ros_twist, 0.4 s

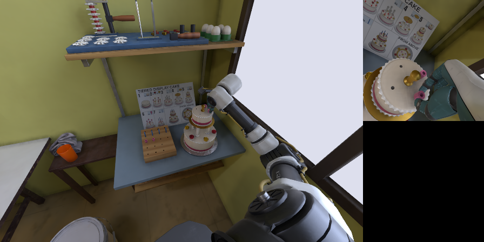R 482 -491 279, 4 -1 -100, 91 -42 5, 2, tips 15 35 124, 16 60 125, 7 45 62, -10 43 56, -22 42 51. Base. Head -32 40. Camera 64 -51 699, 65 -40 -65, -53 -85 0

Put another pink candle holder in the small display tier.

twist: {linear: {x: 0.000, y: 0.002, z: -0.009}, angular: {x: 0.00, y: 0.00, z: 0.00}}
gripper: {position: 0.000}
thumb: {thumb_x: 0.000, thumb_y: 0.000, thumb_z: 0.000}
index: {index_x: 0.000, index_y: 0.000, index_z: 0.000}
middle: {middle_x: 0.000, middle_y: 0.000, middle_z: 0.000}
ring: {ring_x: 0.000, ring_y: 0.000, ring_z: 0.000}
little: {little_x: 0.000, little_y: 0.000, little_z: 0.000}
cmd_vel: {linear: {x: 0.000, y: 0.000}, angular: {z: 0.000}}
head: {pan: 0.00, tilt: 0.00}
